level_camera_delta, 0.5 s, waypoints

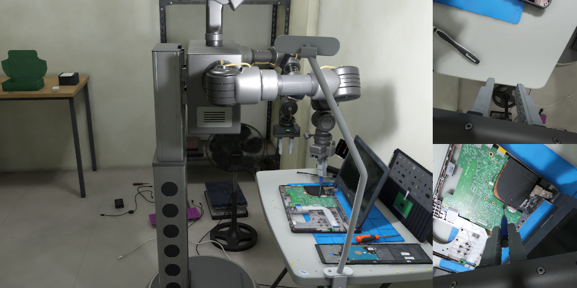R 416 679 1461, 6 100 -6, 70 0 71, 11. L 309 688 1701, 0 100 0, -100 0 -8, 33. Base. Camera 803, 0 36 93, 100 -1 0

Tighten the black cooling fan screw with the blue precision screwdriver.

R499502500500625500489 L500500500 B500500500
